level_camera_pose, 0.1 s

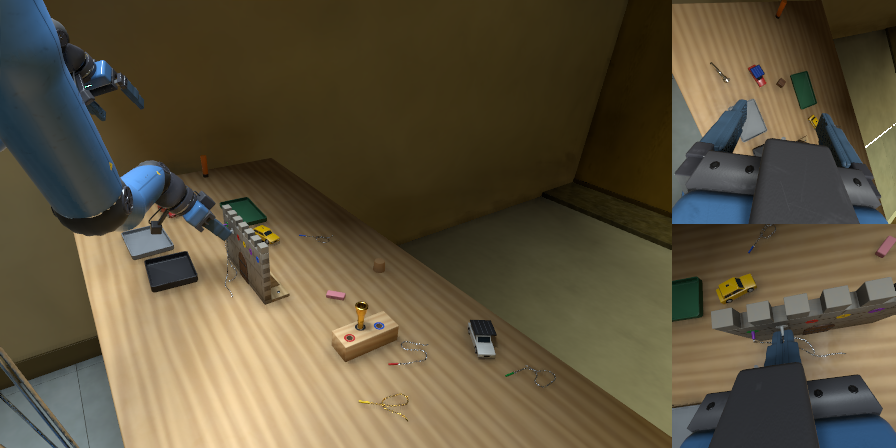R -265 542 937, 53 78 34, 54 0 -84, 3. L -522 274 1076, 23 77 60, 95 -30 2, 94. Base. Camera 1455, 1 48 88, 100 -2 0
R434635484553578534554500416003 L370569519523577560595470502094 B500500500

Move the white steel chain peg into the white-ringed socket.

R435635485553578534554500416000
